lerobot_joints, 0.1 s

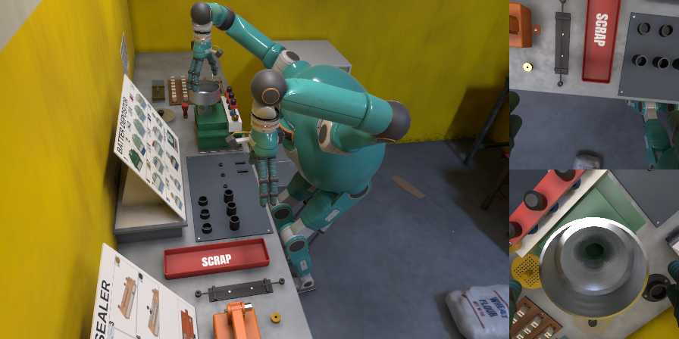R joints 134 73 -69 107 120 -106 22, 431 -177 252, -1 0 -100, 68 73 -1, 126, tips 0 -75 146, 12 73 147, -12 74 147. L joints 40 132 1 87 -50 104 -81, 394 464 301, 0 0 -100, 0 -100 0, 126, tips 0 75 145, 12 -74 147, -12 -74 147. Torso joints 378. Base. Camera 606 1088 862, -23 -74 -63, -97 25 7
{"right_j1.pos": 134.3, "right_j2.pos": 73.5, "right_j3.pos": -69.5, "right_j4.pos": 106.8, "right_j5.pos": 119.9, "right_j6.pos": -106.3, "right_j7.pos": 21.8, "right_grip.pos": 100, "right_thumb_x.pos": 0.0, "right_thumb_y.pos": -75.1, "right_thumb_z.pos": 145.6, "right_index_x.pos": 11.5, "right_index_y.pos": 73.5, "right_index_z.pos": 147.0, "right_middle_x.pos": -11.5, "right_middle_y.pos": 74.2, "right_middle_z.pos": 146.6, "left_j1.pos": 39.7, "left_j2.pos": 131.7, "left_j3.pos": 0.9, "left_j4.pos": 86.6, "left_j5.pos": -50.5, "left_j6.pos": 104.0, "left_j7.pos": -81.1, "left_grip.pos": 100, "left_thumb_x.pos": 0.0, "left_thumb_y.pos": 75.1, "left_thumb_z.pos": 145.4, "left_index_x.pos": 11.5, "left_index_y.pos": -74.1, "left_index_z.pos": 146.5, "left_middle_x.pos": -11.5, "left_middle_y.pos": -74.1, "left_middle_z.pos": 146.5, "t1.pos": 377.7, "forward.pos": 0.0, "left.pos": 0.0, "turn_left.pos": 0.0}

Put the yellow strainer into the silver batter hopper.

{"right_j1.pos": 136.2, "right_j2.pos": 73.5, "right_j3.pos": -69.6, "right_j4.pos": 105.4, "right_j5.pos": 121.2, "right_j6.pos": -107.8, "right_j7.pos": 21.5, "right_grip.pos": 89, "right_thumb_x.pos": 0.0, "right_thumb_y.pos": -64.0, "right_thumb_z.pos": 145.6, "right_index_x.pos": 11.5, "right_index_y.pos": 62.9, "right_index_z.pos": 147.0, "right_middle_x.pos": -11.5, "right_middle_y.pos": 63.0, "right_middle_z.pos": 146.7, "left_j1.pos": 39.8, "left_j2.pos": 131.6, "left_j3.pos": 0.8, "left_j4.pos": 86.6, "left_j5.pos": -50.5, "left_j6.pos": 104.1, "left_j7.pos": -81.0, "left_grip.pos": 100, "left_thumb_x.pos": 0.0, "left_thumb_y.pos": 75.2, "left_thumb_z.pos": 145.4, "left_index_x.pos": 11.5, "left_index_y.pos": -74.1, "left_index_z.pos": 146.5, "left_middle_x.pos": -11.5, "left_middle_y.pos": -74.1, "left_middle_z.pos": 146.5, "t1.pos": 377.8, "forward.pos": 0.1, "left.pos": 0.0, "turn_left.pos": 0.0}
